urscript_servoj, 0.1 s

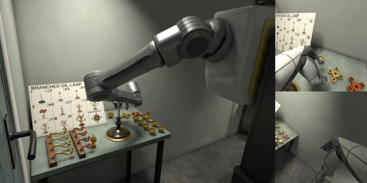R joints 76 71 -50 110 -103 80 -140, 586 -206 485, 0 -6 -100, 96 28 -2, 104, tips 9 -10 133, 25 112 135, 7 113 135, -11 113 131. L joints 32 54 -65 100 6 -65 143, 669 321 102, 42 -31 -85, -52 -85 6, 32, tips 13 -18 134, 16 -84 135, 7 -47 80, -11 -43 71. Torso joints 811. Base. Camera -397 569 543, 91 -30 -28, -30 -95 5
servoj([1.3324, 1.2426, -0.8670, 1.9281, -1.8043, 1.3993, -2.4501]) # right
rq_move(0) # right
set_thumb([0.009, -0.010, 0.133]) # right
set_index([0.025, 0.112, 0.135]) # right
set_middle([0.007, 0.113, 0.135]) # right
set_ring([-0.011, 0.113, 0.131]) # right
servoj([0.5527, 0.9352, -1.1329, 1.7413, 0.1046, -1.1387, 2.4931]) # left
rq_move(177) # left
set_thumb([0.013, -0.018, 0.134]) # left
set_index([0.016, -0.084, 0.135]) # left
set_middle([0.007, -0.047, 0.080]) # left
set_ring([-0.011, -0.043, 0.071]) # left
set_torso([0.811])
set_base([0.000, 0.000, 0.0000])

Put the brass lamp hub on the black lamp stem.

servoj([1.3309, 1.2438, -0.8669, 1.9306, -1.8047, 1.3980, -2.4487]) # right
servoj([0.5574, 0.8249, -1.1613, 1.5717, 0.0486, -1.0784, 2.5179]) # left
rq_move(176) # left
set_thumb([0.013, -0.017, 0.134]) # left
set_index([0.016, -0.083, 0.135]) # left
set_ring([-0.011, -0.044, 0.071]) # left
set_base([0.000, 0.000, -0.0006])
